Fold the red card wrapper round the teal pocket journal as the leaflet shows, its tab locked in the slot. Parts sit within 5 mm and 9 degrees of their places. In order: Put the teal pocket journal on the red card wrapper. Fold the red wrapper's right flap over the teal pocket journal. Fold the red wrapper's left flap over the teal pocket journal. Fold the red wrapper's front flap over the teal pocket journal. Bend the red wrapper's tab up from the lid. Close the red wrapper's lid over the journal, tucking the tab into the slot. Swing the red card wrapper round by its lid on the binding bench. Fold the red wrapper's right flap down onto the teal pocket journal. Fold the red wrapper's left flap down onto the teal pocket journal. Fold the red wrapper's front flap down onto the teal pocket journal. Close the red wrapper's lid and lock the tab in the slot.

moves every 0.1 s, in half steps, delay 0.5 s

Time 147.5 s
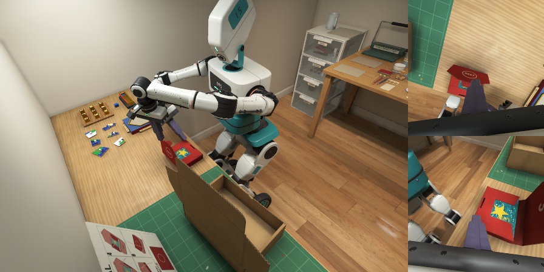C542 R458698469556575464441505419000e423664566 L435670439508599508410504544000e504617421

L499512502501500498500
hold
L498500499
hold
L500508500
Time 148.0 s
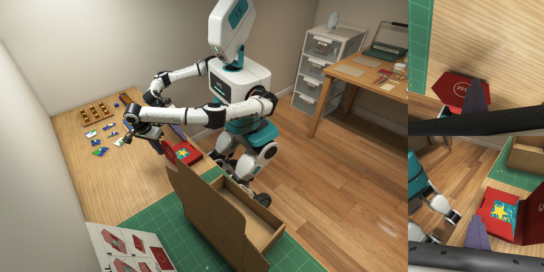C542 R458698469556575464441505419000e423664566 L434690439520597517411510545000e495630424

L503536502499500502500
L506560501496500502500
L510540506493500507500e526494474
L517504515490500513500e541472469
L527484521488500519500
L535486527488500523500
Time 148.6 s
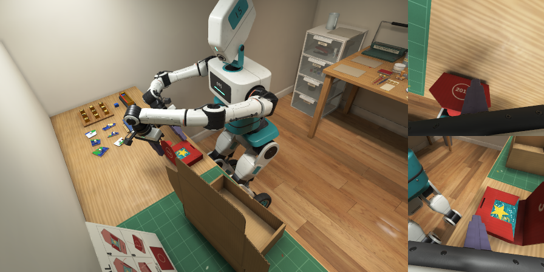C542 R458698469556575464441505419000e423664566 L433692439520597516411510545000e495631424

L543492529490498527500
L550496529496500528500
L553498521504502528500
L548500514507502526500
L531502510507502519500
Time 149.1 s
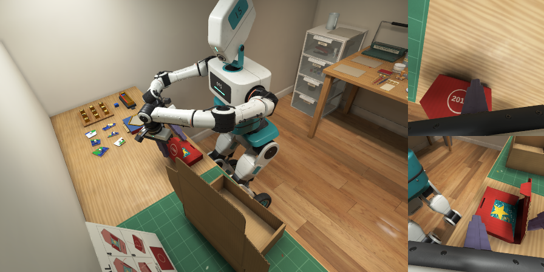C542 R458698469556575464441505419000e423664566 L440697443505600506410502544000e507627413

L515502510505502510500
L502502504
L496502495
L494504494
hold
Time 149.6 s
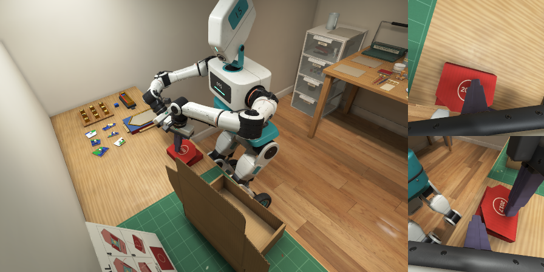C542 R458698469556575464441505419000e423664566 L451696448480598507413479544000e525625403

L498502499
hold
hold
hold
L498502499
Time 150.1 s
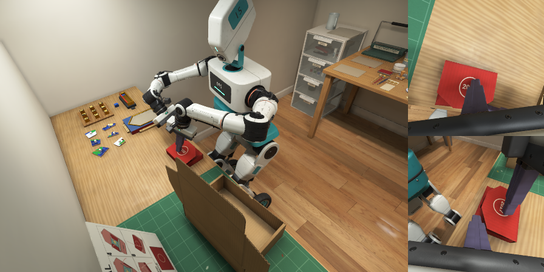C542 R458698469556575464441505419000e423664566 L451696448477597509414476544000e529627401

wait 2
L498502499
hold
L498504499
L498508499
L500508500
L503506502
